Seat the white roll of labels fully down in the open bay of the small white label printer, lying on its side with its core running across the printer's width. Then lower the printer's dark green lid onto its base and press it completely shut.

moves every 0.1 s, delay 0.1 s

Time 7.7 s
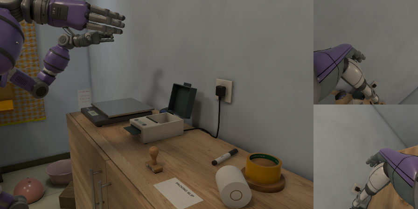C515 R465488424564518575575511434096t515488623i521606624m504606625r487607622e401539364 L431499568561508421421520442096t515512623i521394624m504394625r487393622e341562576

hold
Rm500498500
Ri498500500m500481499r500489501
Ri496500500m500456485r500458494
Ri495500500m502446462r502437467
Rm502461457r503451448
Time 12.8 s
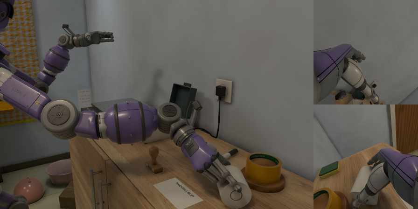C515 R544584390576564494493500400072t515488623i515606624m506544575r490540566e434553413 L431499568561508421421520442096t515512623i521394624m504394625r487393622e341562576

hold
Rt500505501i500495501
Rt500511502i500490502
Rt500512501i500488501
Ri500493501
Rt500507501i500492501m500500499r500500499
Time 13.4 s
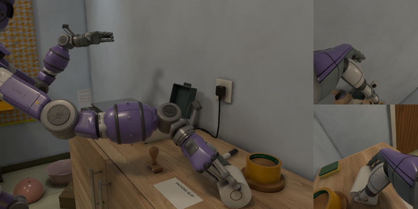C515 R544584390576564494493500400057t515498625i515595626m506544575r490540566e434553413 L431499568560508421421520442096t515512623i521394624m504394625r487393622e341562576

Rt500517501i500482501m500500497r500500497
Rt501528500i501472499
Rt501529499i502471498m500500497r500500497
Rm500500497r500500497
Rm500500497
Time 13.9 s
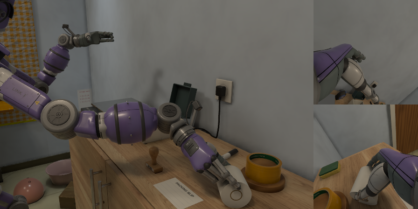C515 R544584390576564494493500400050t515502625i515591626m506544571r490540563e434553413 L431499568560508421421520442096t515512623i521394624m504394625r487393622e341562576

Rm500500497r500500497
Rm500500497
Rm500500497r500501497
R500498500
R500494501m500500497r500501498
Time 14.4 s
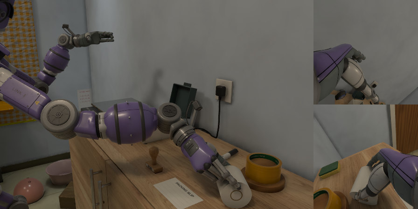C515 R544584390576564494493500400050t515502625i515591626m506544566r490541558e434553413 L431499568560508421421520442096t515512623i521394624m504394625r487393622e341562576

R499487503500499500500
R497479507500498500500
R495471512500497500500t503529498m500501499r500501499e497500489
R493466519500497500500e497499491
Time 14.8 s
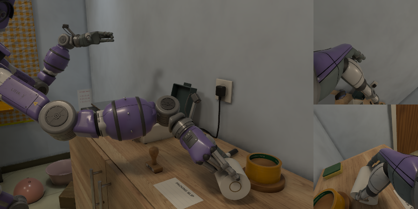C515 R543578393576565496495500400050t514502625i515591626m506544563r490542556e434554411 L431499568560508421421520442096t515512623i521394624m504394625r487393622e341562576

R491465525500496500500e498500494
R489468531500495500500e498501497
R487476535500494500500
R486483539500493500500
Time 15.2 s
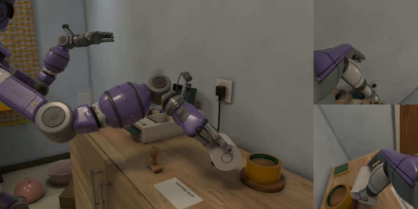C515 R539564404576564501501500400051t514502625i515591626m506545563r490543556e433554408 L431499568560508421421520442096t515512623i521394624m504394625r487393622e341562576

R485491542500493501500
R485497544500493501500
R484500546500493500500
R484501547500493500500e498508512
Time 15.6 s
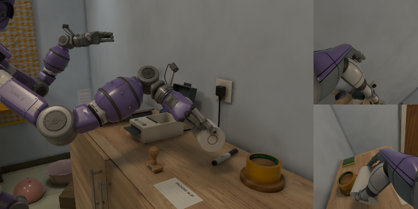C515 R534561420576565507510500400051t514502625i515591626m506545563r490543556e432557411 L431499568560508421421520442096t515512623i521394624m504394625r487393622e341562576

R484500545500494500500e499506512
R484500546500493500500e499506515
R484501545500493501500e499507517
R484501545500493501500t504529499i501472498r500501500e500506519
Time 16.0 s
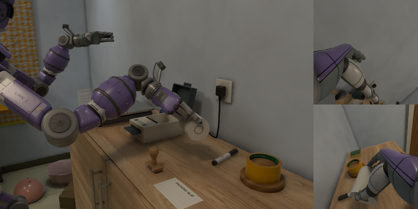C515 R526561443574565516521500402051t514502625i515591626m506545563r490543556e431561417 L431499568560508421421520442096t515512623i521394624m504394625r487393622e341562576

R484500545500493500500e500505520
R484499545500493500500e500504521
R484500546500493500500e500503522
R484501546500493501500e499503523
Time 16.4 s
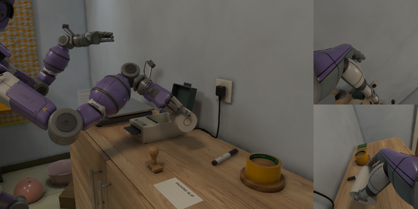C515 R519562462572566523531500405051t516502625i514590626m506545563r490544556e431563425 L431499568560508421421520442096t515512623i521394624m504394625r487393622e341562576

R484500546500493501500t501529498e499502524
R484500545500493500500e499501524
R484500546500493500500e498501525
R484501546501493500500e497500526
